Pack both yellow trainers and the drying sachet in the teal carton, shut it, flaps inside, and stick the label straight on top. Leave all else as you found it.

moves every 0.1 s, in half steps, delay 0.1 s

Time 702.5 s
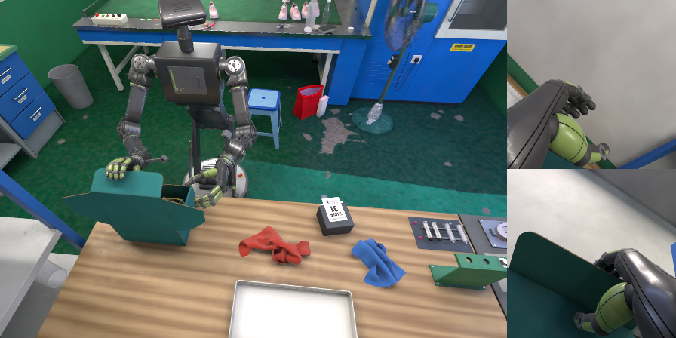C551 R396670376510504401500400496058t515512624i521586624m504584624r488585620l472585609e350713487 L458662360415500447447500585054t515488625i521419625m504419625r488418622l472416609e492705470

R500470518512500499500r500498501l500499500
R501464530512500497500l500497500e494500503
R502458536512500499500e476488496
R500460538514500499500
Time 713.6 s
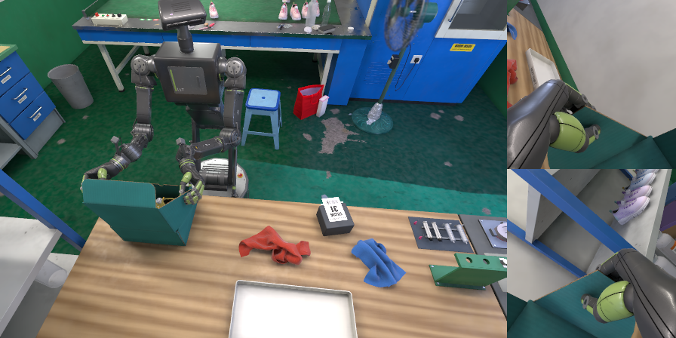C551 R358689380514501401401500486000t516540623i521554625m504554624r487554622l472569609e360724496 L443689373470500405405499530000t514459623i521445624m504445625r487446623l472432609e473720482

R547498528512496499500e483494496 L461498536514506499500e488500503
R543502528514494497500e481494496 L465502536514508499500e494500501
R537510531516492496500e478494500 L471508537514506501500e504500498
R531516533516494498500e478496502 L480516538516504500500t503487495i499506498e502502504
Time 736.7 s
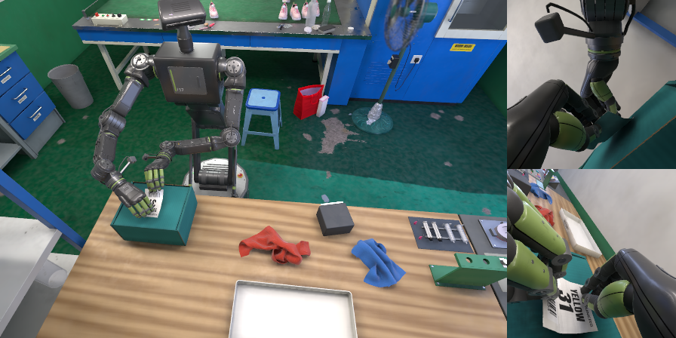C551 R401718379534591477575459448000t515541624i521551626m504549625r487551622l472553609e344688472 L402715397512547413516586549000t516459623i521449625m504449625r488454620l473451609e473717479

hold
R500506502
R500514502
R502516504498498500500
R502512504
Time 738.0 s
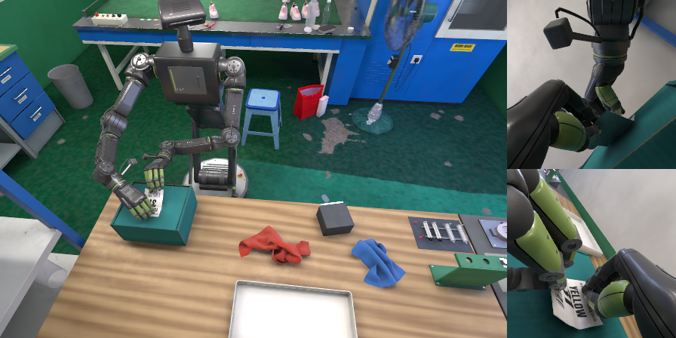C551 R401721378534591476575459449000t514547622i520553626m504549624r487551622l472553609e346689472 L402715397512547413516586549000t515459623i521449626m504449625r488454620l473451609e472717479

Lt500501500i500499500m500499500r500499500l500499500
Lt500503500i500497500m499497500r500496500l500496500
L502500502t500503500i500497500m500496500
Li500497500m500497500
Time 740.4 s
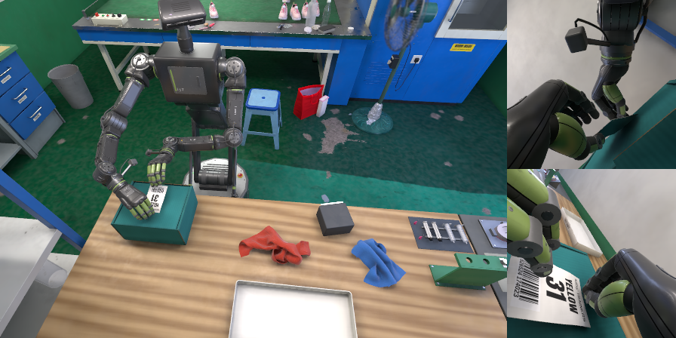C551 R401721378534591476575459449000t514547622i519554626m504550625r487551622l472553609e346689472 L404714405512547413517586549021t514472624i521436626m504436625r488436622l473434609e476719481

L511496513
hold
hold
Lt501500501
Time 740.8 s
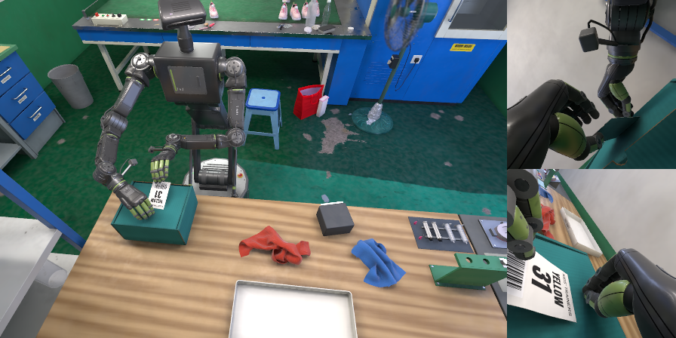C551 R401721378534591476575459449000t514547622i519554626m504550624r487551622l472553609e346689472 L407714408512547413517586549021t514472624i521436626m504436625r488436622l473434609e479720482

hold
hold
Lt501501500
L500498502
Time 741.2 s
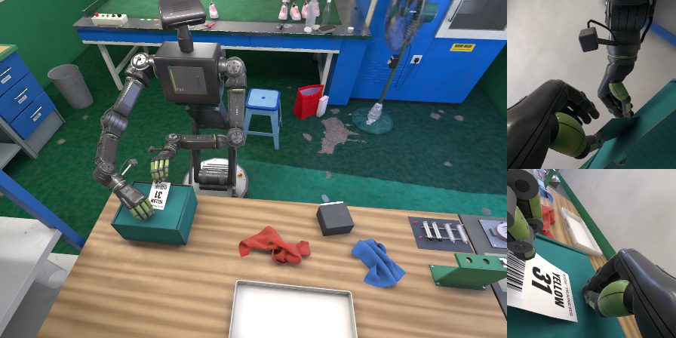C551 R401721378534591476575459449000t514547622i519554626m504550624r487551622l472553609e346689472 L407714408512547413517586549021t515472625i521436626m504436625r488436622l473434609e479720482

hold
hold
hold
L502498504t500504500i500496500m500497500r500496500l500496500
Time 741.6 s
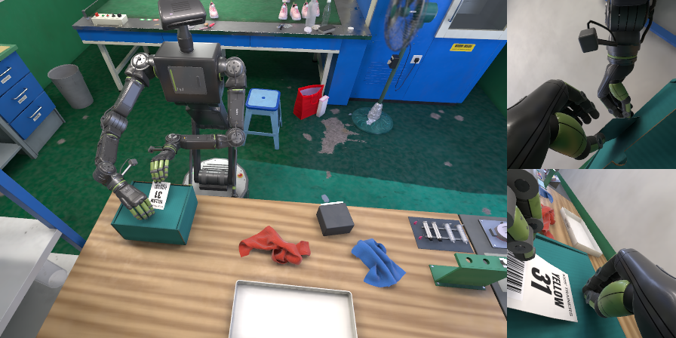C551 R401721378534591476575459449000t514547622i519554626m504550624r487551622l472553609e346689472 L406714408512547413517586549022t515473624i521436626m504436625r488436622l473434609e479720482

L505498508
L509498513t499505500i500497500m500497500
L512498517500500502500
L512498519
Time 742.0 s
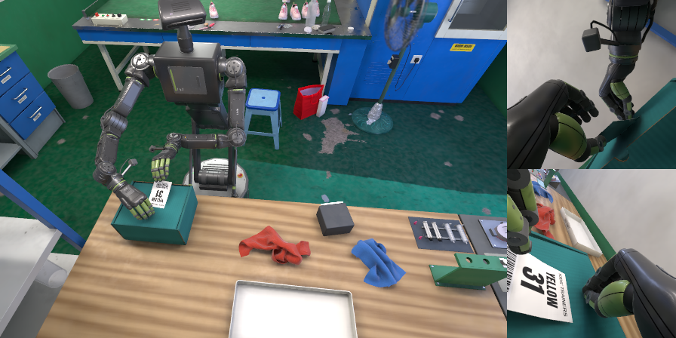C551 R401721378534591476575459449000t514547622i519554626m504550624r487551622l472553609e346689472 L407714410512547413517586549030t515477624i521433626m504433625r488432622l473430609e479720483

L512500519
L508498515
L505498510
Lt500499500
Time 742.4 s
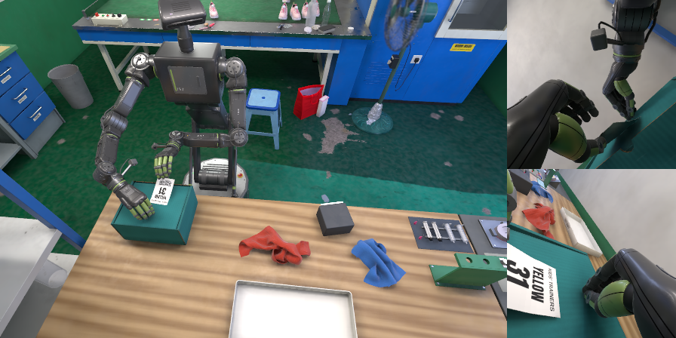C551 R401721378533591476575459449000t514547622i519554626m504550624r487551622l472553609e346689472 L409714413512548413516586549031t515478624i521433626m504433626r488432622l473430609e482722485

L502498502
L502498502t500498500
hold
hold
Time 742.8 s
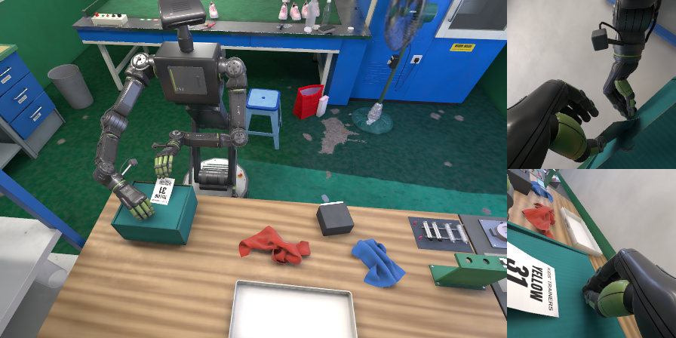C551 R401721378534591476575459449000t514547622i519554626m504550624r487551622l472553609e346689472 L409714413512548413516586549029t515477624i521433626m504433626r488432622l473430609e482722485

R501504506 Lt500494500i500506500m500505500r500506500l500505500
R499498506
R495484507 Lt500494500i500506500m500506500r500506500l500505500
R489468507 L500496502t500495500i500506500m500506500r500506500l500505500
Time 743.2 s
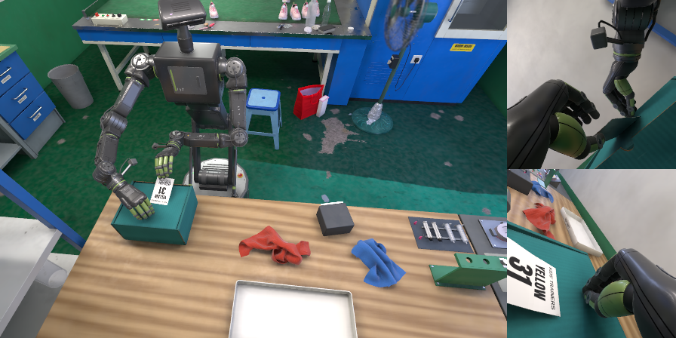C551 R400721378533591477576459449000t514547622i519553626m504550625r487551622l472553609e345689472 L409714413512548413516586549020t515472625i521438626m504437626r488437622l472434609e482722485

R475458509 L500494504t500495500i500506500m500506500r500506500l500505500
R461460512 Lt500495500i500506500m500506500r500506500l500505500
R449462515 L502496502t500495500i500507500m500506500r500506500l500505500
R441466516 Lt500495500i500506500m500506500r500506500l500505500
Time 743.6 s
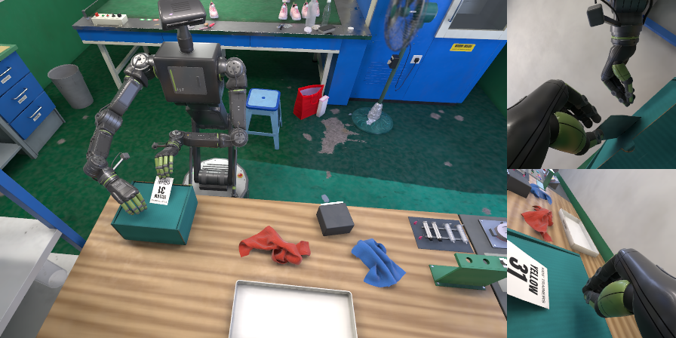C551 R394713380533591477576459449000t514547622i519553626m504549625r487551622l472553609e340687474 L409713413512548413516586549007t515466625i521444626m504444626r488444622l472440609e482722485

R443470514 L502496502t500495500l500506500
R449474513e471484511 Lt500495500
R465480511t503509497i501489496m500497499 L502496502t500496498i499505498m500502499r500505499l500507500
R481486508t501499500i502494498m500499500 L502496502t501488495i499509496m500504497
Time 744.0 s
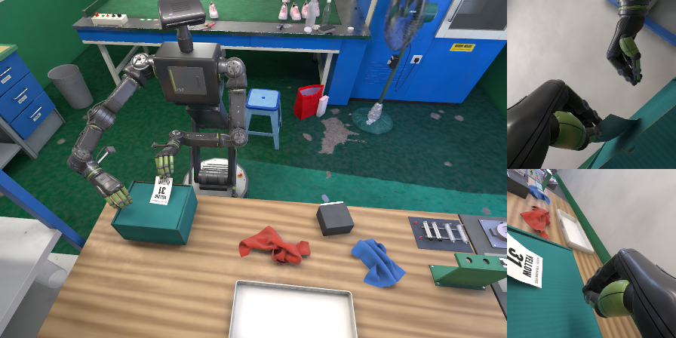C551 R381708383533591476575459448000t514547622i519553626m504549625r487551622l472553609e333684477 L409713413512548413516586549000t515462625i521449626m504448626r488449622l472447609e482722485

R494492505t501497500i502496499m500501500 L502492500t502479491i499513495m501507496
R500496502 L502486498t503476490i499510496
Rt500499500 L499476494t503475490m501507497
L497466488e490484481
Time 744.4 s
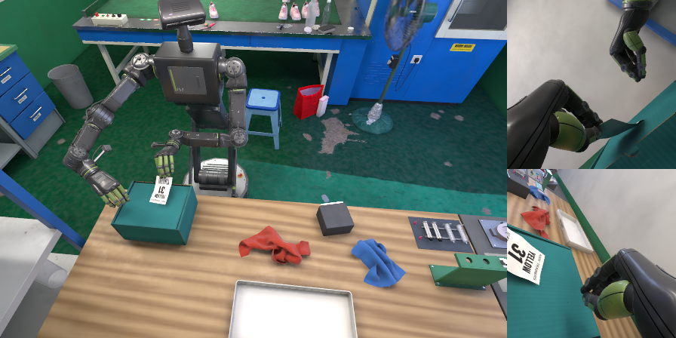C551 R379707383533591477576460449000t515543622i522552626m504550625r487551622l472553609e331683477 L409711413512548413516586549000t515461624i521452625m505449625r488454621l472452609e482722484

Rm500499500 L492458477t503477491i499511496e483478474
L489454465e477474472
L483460453t503478491e471472471
L481468446500500500500e469468471
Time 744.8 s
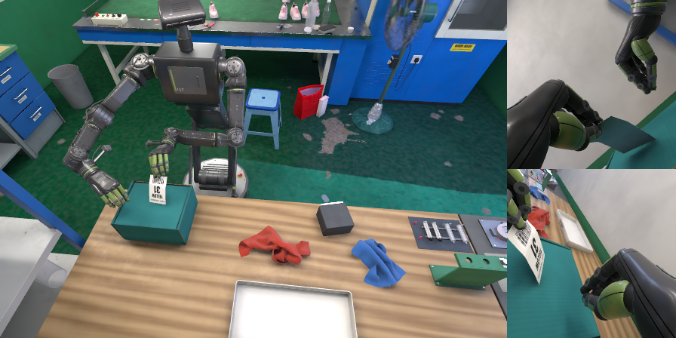C551 R379707383533591477576459449000t514542623i522552626m504550625r487551622l472553609e331683477 L407703406512548413516586549000t515460624i523451625m505449626r488454621l472452609e479718480

L480476444
L483482451500500500500
L489490465
L494494478
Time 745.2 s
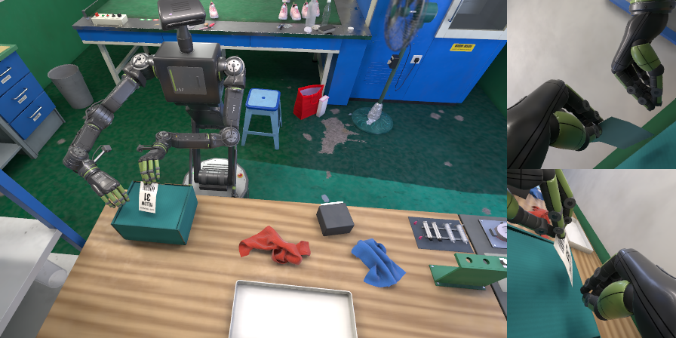C551 R379707383533591477576459449000t514542623i522552626m504550625r487551622l472553609e331683477 L402699394512548413516585550000t515460624i523451625m505449626r488454621l472452609e472712474

hold
L502498500
hold
Lt503479491i496512495m500508496
hold
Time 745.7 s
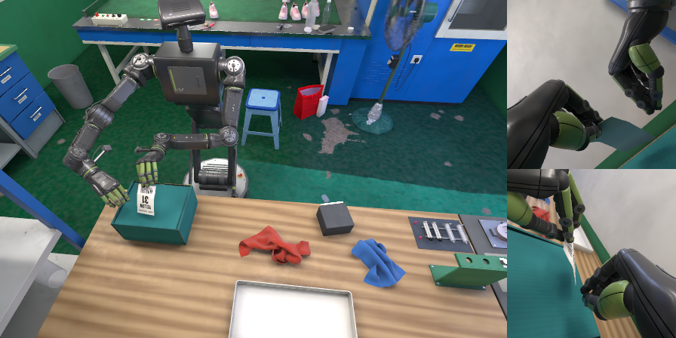C551 R380707383533591477576459449000t514542623i522552626m504550625r487551622l472553609e331683477 L402698392512548413516585550000t515460624i523451625m505449626r488454621l472452609e471710473

hold
hold
L504496504
Rt501501500
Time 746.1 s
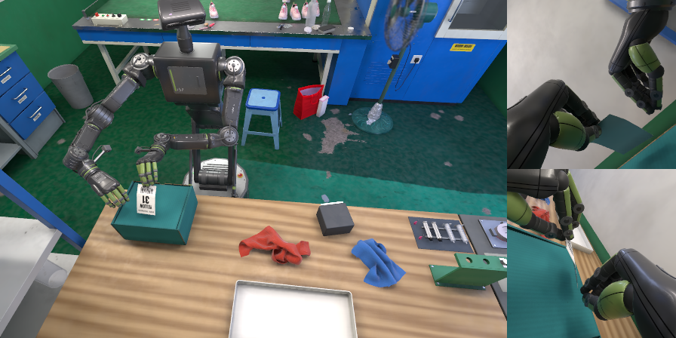C551 R379707383533591477576459449000t514542623i522552626m504550625r487551622l472553609e331683477 L401698392512548413516585550000t514460624i519450625m504450625r488454621l472452609e471710473

Ri499497499
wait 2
L502502504500498500500
L502508504498496502500
R506498501 L501516506499494506500
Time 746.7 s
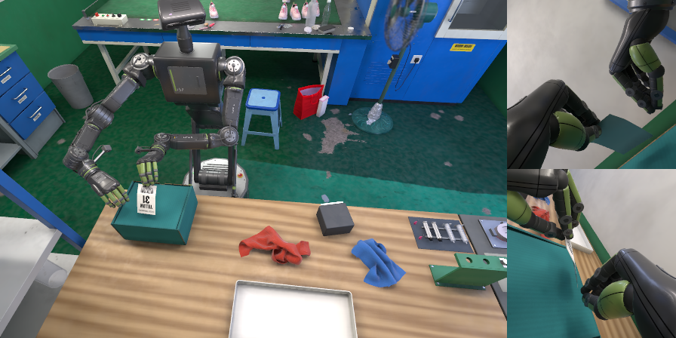C551 R379707383533591477576459449000t515542623i521551626m504550625r487551622l472553609e331683477 L402699392513548413516585550000t514460624i519450625m504450625r488454621l472452609e471710474

R510498501 L501524506501492508500e488498499
R522502498 L501530510501492506500e493490493
R534506497 L501534512498494504500e495490492
R544508494 L504536516500496504500e500496496
